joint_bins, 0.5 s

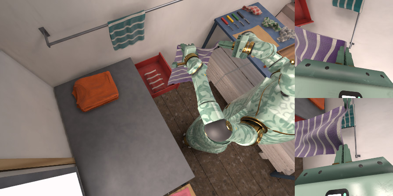R joints 94 15 -49 130 105 -162 48, 454 -49 1343, 93 17 -32, 32 3 95, 3. L joints 149 38 -132 102 99 -15 -52, 602 108 1336, 74 -58 -34, 27 -22 94, 3. Torso joints 361. Base. Camera 364 668 1996, 24 -28 -93, -74 -68 1

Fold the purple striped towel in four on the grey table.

230 127 31 106 184 177 210 1 108 130 152 119 180 88 85 4 129 128 128 128
